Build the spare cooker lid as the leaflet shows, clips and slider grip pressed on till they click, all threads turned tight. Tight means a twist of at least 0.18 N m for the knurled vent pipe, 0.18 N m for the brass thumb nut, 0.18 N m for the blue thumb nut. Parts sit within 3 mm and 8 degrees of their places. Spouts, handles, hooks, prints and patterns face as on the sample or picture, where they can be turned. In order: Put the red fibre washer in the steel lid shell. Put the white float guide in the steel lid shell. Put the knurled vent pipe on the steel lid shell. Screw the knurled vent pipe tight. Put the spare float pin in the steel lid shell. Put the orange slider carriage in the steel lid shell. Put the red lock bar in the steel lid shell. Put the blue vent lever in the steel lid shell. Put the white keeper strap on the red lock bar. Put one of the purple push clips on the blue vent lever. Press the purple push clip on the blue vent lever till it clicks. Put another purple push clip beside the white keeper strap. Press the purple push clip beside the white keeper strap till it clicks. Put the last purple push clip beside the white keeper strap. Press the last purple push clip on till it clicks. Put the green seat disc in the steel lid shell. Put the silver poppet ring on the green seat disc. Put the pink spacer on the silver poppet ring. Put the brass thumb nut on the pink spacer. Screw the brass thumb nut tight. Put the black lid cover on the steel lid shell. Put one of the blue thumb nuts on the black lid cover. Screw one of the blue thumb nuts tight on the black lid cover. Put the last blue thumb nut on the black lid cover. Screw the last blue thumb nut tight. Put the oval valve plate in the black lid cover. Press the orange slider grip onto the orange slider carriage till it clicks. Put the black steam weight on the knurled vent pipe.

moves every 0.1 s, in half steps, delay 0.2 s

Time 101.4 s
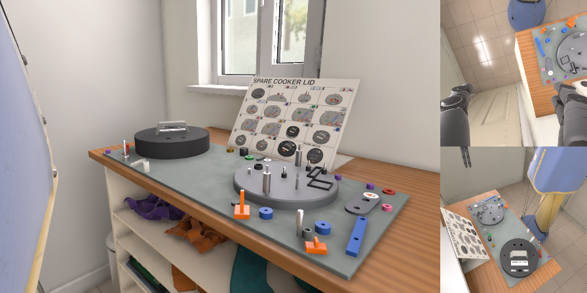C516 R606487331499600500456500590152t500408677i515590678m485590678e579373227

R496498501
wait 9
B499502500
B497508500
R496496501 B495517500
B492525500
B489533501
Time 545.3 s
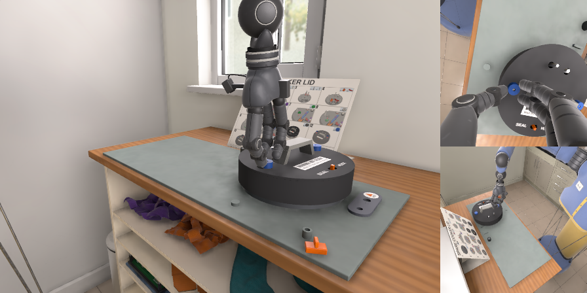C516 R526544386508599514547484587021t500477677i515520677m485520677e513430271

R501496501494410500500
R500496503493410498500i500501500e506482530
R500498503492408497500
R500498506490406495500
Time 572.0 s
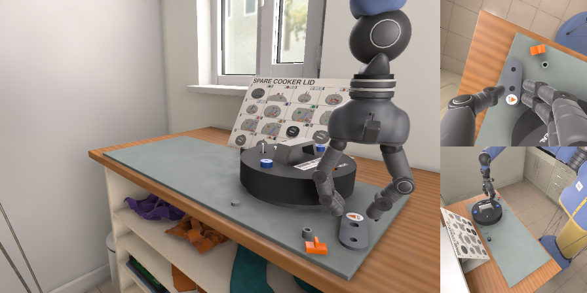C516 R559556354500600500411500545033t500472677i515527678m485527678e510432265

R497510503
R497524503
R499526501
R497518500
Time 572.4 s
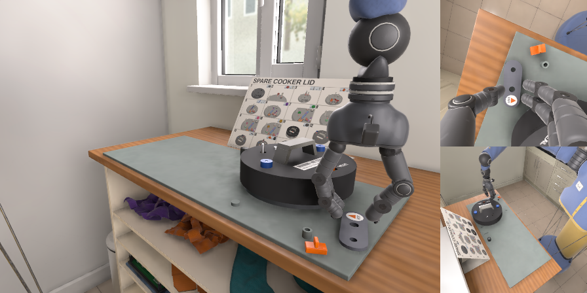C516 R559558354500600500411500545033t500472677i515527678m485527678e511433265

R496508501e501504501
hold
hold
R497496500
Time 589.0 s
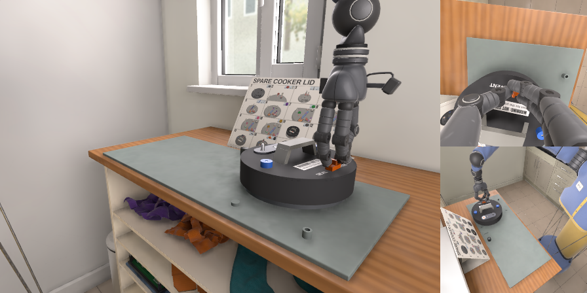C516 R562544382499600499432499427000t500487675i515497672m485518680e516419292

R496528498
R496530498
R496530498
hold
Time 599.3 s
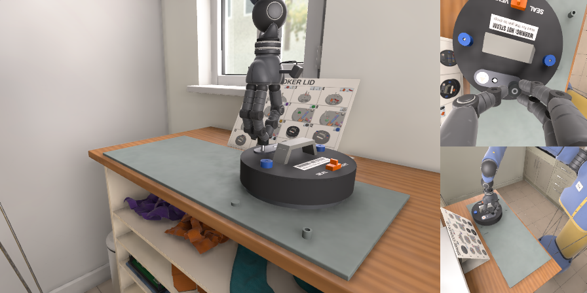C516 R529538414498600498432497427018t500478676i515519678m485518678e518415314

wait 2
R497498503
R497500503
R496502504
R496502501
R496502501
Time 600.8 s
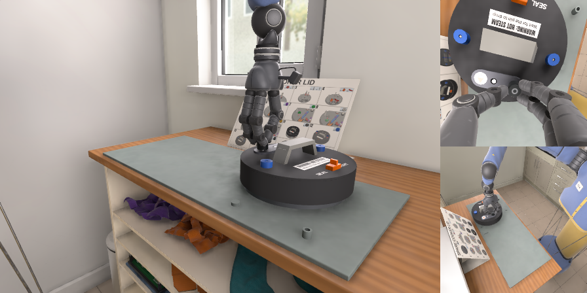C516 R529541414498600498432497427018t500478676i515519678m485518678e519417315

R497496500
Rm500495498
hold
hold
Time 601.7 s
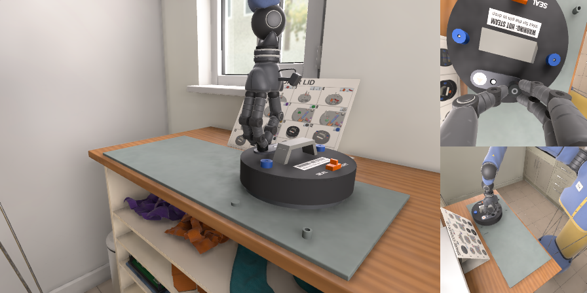C516 R529542414498600498432497427017t500478676i515519678m485518678e519418315

Rt500506498
R497498500t500507498i500495499m500495498
Rm500494498
R496498501
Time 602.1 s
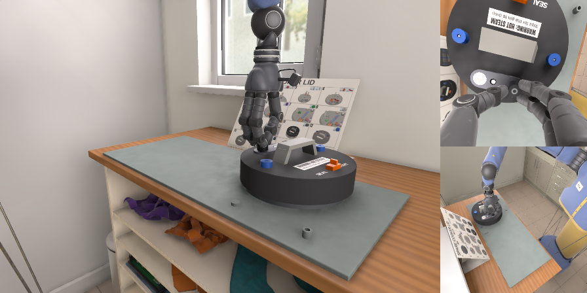C516 R528542414498600498432497427017t500478677i515519678m485517678e519418315

hold
Rt500507497
hold
hold
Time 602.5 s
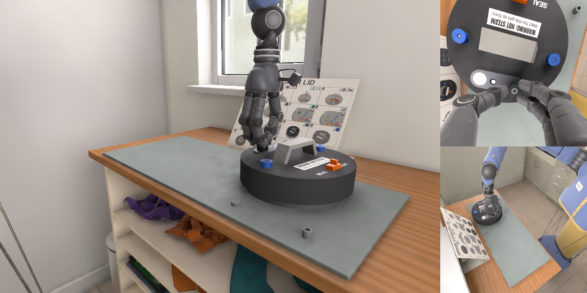C516 R528542414498600498432497427017t500478677i515518678m485517678e519418315

R497490503
R497480503
R496476501t500507498m500495498
R497480500
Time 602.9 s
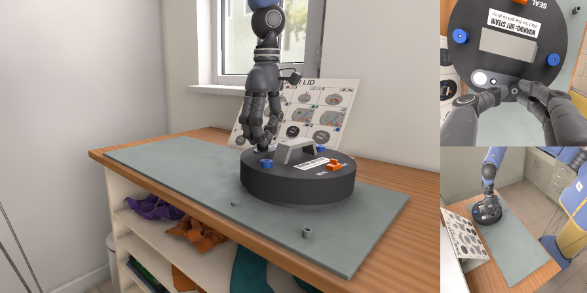C516 R529541414498600498432497427017t500478676i515519678m485517678e519417315

R499488501
Rt500505499i500497499m500496499
hold
hold
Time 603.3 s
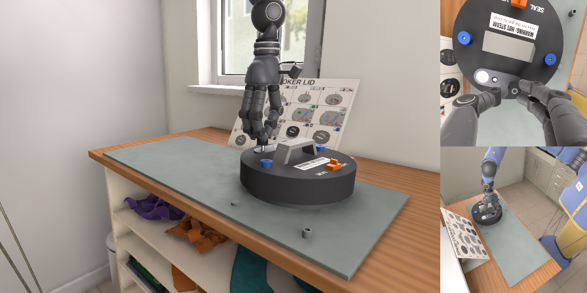C516 R528538414498600498432497427017t500478676i515519678m485517678e518416314

hold
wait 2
R496496498
R496498498
R496500501
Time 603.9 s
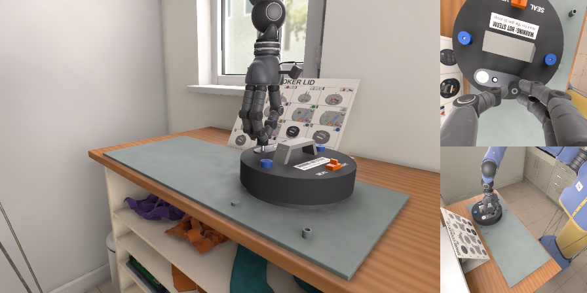C516 R529538414498600498432497427018t500478677i515519678m485518678e518416314

R496502501
R496502501
R496504501
R496506501
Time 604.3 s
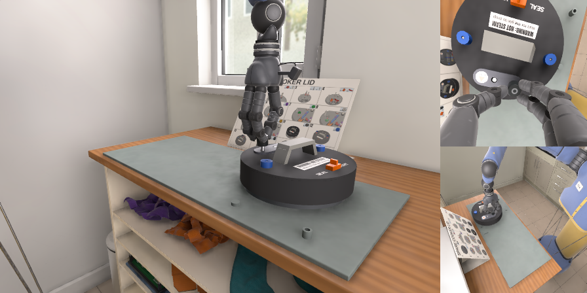C516 R528539414498600498432497427018t500478677i515519678m485518678e518416314

R497508500
R497508500
R496508501
R496508501
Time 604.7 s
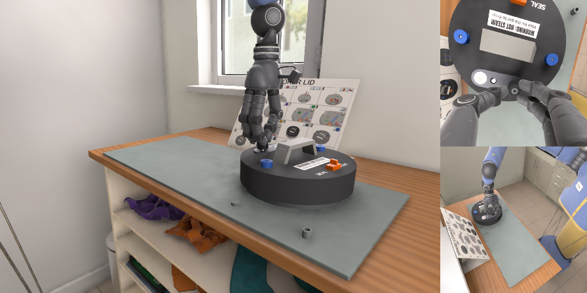C516 R528541414498600498432497427018t500478677i515519678m485518678e519417315

hold
R496494501t500506498i500496499m500495498
hold
hold
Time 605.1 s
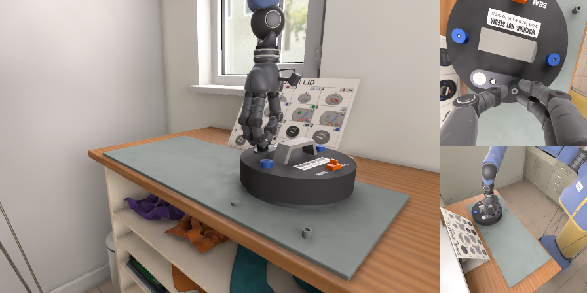C516 R528542414499600498432497427018t500478677i515519678m485517678e519418315

hold
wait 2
R496500501t500507497i500495498
R496504501
R496504501
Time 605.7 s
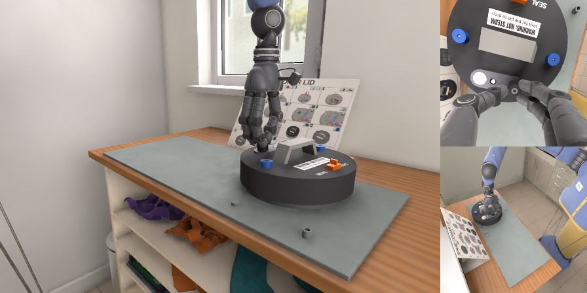C516 R528542414498600498432497427018t500478677i515519678m485517678e519418315

R497498500m500495498
hold
R496498501
hold
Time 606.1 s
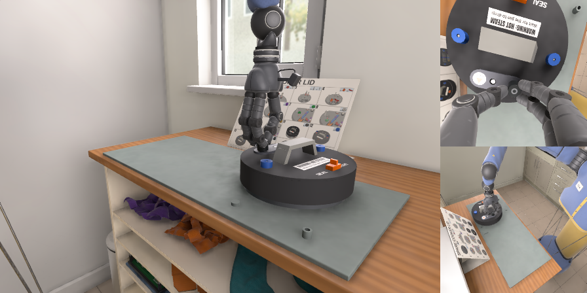C516 R528542414498600498432497427017t500478676i515518677m485517678e519418315

hold
hold
R496496501
R496486501
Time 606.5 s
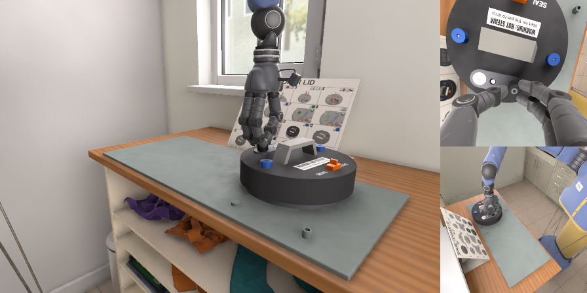C516 R528542414498600498432497427017t500478676i515518677m485517678e519418315

R496478501
R496476501
R497482500t500505499i500497500m500497499
R499490501
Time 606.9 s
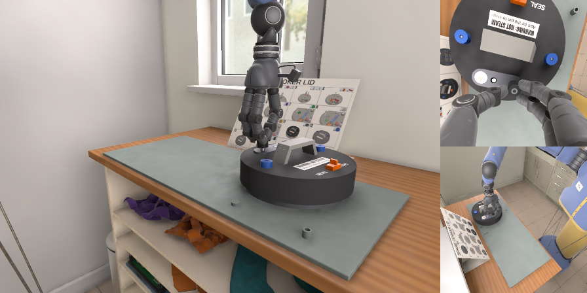C516 R528539414498600498432497427017t500478676i515518677m485517678e519417314

Ri500497499
hold
hold
hold
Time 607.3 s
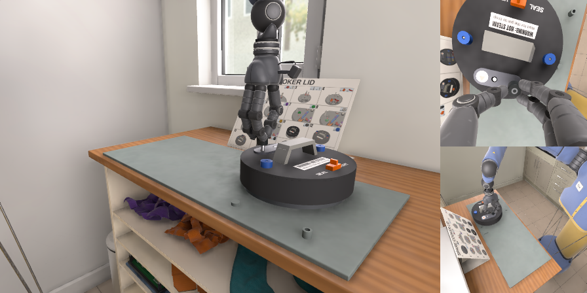C516 R528538414498600498432497427018t500478677i515519678m485517678e518416314

R497500500
R499502499
R499506499
R497508500
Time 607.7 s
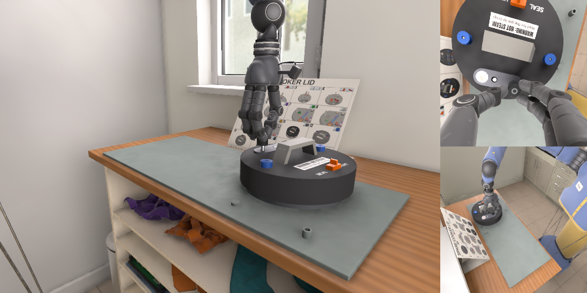C516 R528539414498600498432497427018t500478677i515519678m485517678e518416314

R497508500
R497506500
R497506500
R496506501
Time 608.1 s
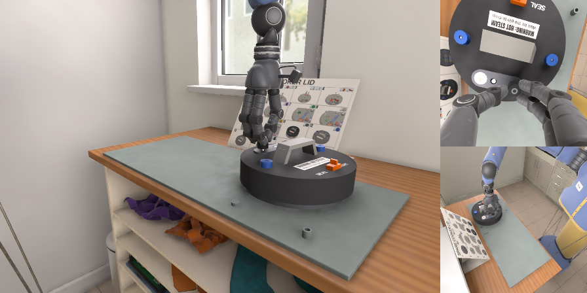C516 R529541414498600498432497427018t500478677i515519678m485517678e519418314

R496506501
R497504500
R497496500
Rt500506498i500496499m500496499
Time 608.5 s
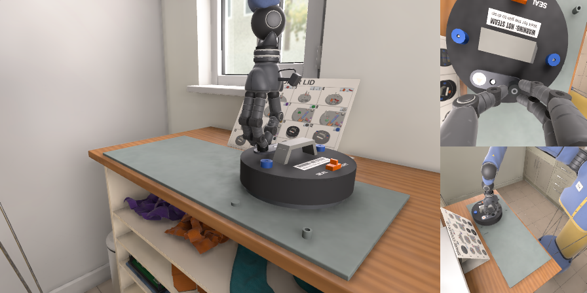C516 R528542414498600498432497427018t500478677i515519678m485517678e519419314

hold
hold
hold
hold
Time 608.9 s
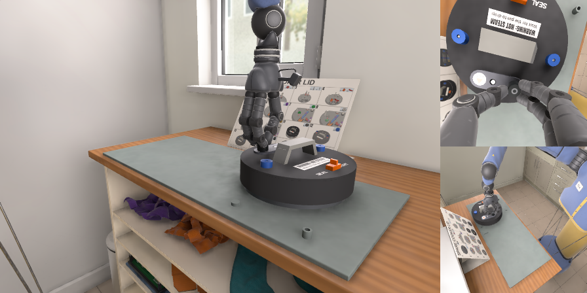C516 R529542414498600498432497427018t500478677i515519678m485517678e519419314

Rt500505498i500497499m500497499
Rt500502500i500499500m500499500
Rt500499500i500501500m500501500
Rt500498500i500502500m500502500
Rt500497500i500504500m500504500
Rt500497500
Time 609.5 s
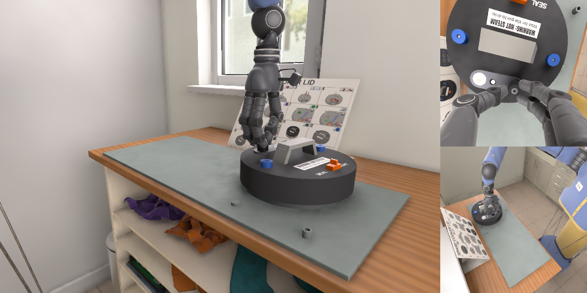C516 R528542414498600498432497427019t500477677i515519678m485518678e519419314

Rm500503500
Rt500499500i500502500m500503500
Rm500503500
hold
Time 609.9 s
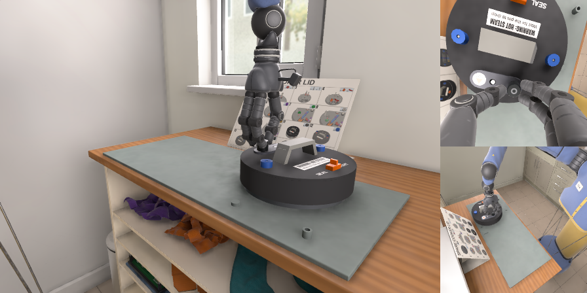C516 R528542414498600498432497427026t500474677i515523678m485522678e519419314

R497492500
R497476500
R496456501
R496432501
R497410503
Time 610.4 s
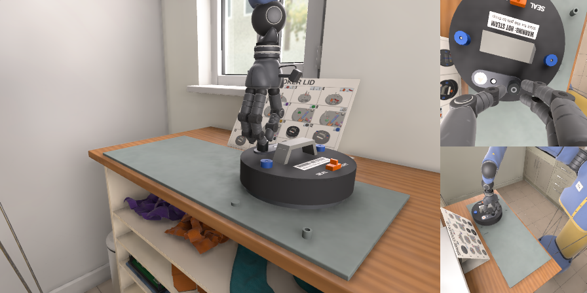C516 R529539414498600498432497427028t500474677i515524678m485524678e519418314

R497398503e480448494
R497398500e476442495
R497414500e475440499
R497436503e474442505
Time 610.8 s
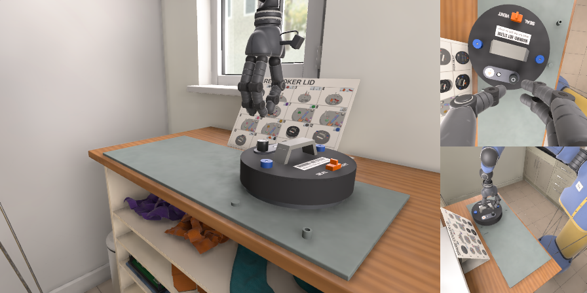C516 R528520414499600498432498427028t500474677i515524678m485524678e515409312

R497466503e484464507
R499488501
hold
hold
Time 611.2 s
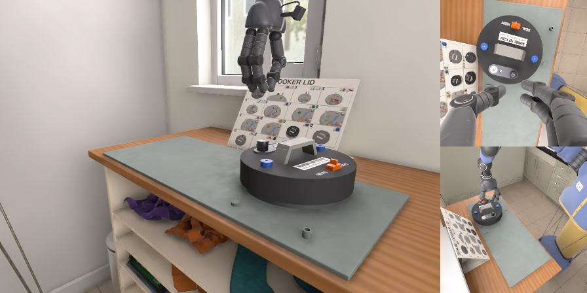C516 R528509414498600498432497427028t500474677i515524678m485524678e510397312

hold
hold
R493496501
hold
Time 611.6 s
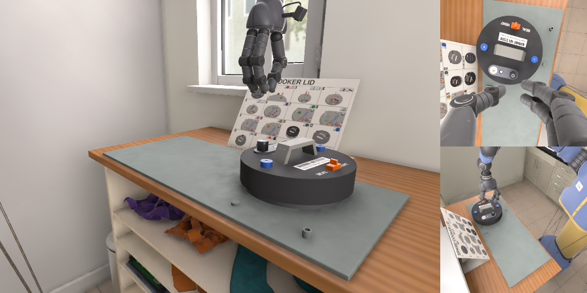C516 R529509414498600498432497427028t500474677i515524678m485524678e510396312

hold
hold
hold
hold
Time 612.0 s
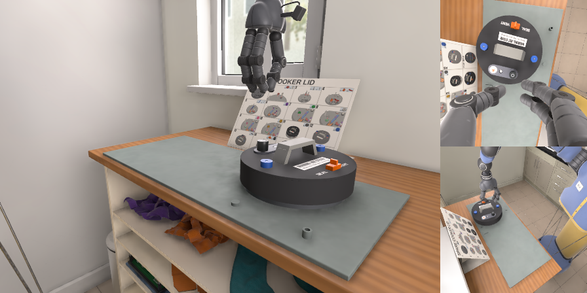C516 R528509414498600498432497427028t500474677i515524678m485524678e510396312

hold
hold
hold
hold
